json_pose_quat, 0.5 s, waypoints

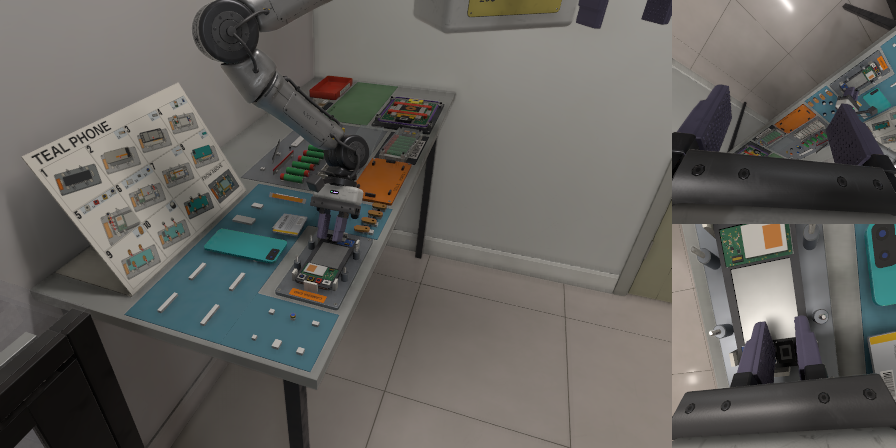R 224 -419 841, 47 -32 -82, -56 -83 0, 23. L 443 -66 1290, 0 0 -100, 0 -100 0, 94. Base. Camera 1007 -599 1413, -80 20 -56, 24 97 0
{"right": {"position": [0.224, -0.419, 0.841], "rotation": [0.086, 0.913, -0.279, 0.286], "gripper": 0.023}, "left": {"position": [0.443, -0.066, 1.290], "rotation": [0.000, 1.000, 0.000, 0.000], "gripper": 0.094}, "base": [0.000, 0.000, 0.000]}

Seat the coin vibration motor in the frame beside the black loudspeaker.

{"right": {"position": [0.250, -0.435, 0.860], "rotation": [0.116, 0.876, -0.380, 0.275], "gripper": 0.020}, "left": {"position": [0.444, -0.066, 1.290]}}
